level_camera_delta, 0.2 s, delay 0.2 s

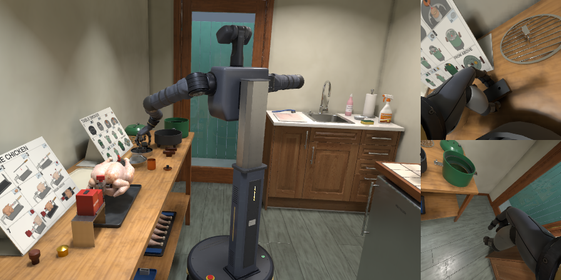R 208 353 2171, 0 100 0, -67 0 75, 9, tips 15 30 124, 15 64 126, 7 43 74, -10 40 66, -21 40 59. L -430 591 1948, 7 100 4, 95 -8 29, 47, tips 15 -16 125, 23 -77 126, 7 -78 126, -10 -41 63, -22 -40 56. Base. Camera 613, 1 27 96, 100 -4 0

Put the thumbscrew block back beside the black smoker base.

R500500500500500500499t500500500i500500500m500500500r500500500l500500500 L500494499500500500499t500500500i500499500m500499500r500501503l500500502 B500500500
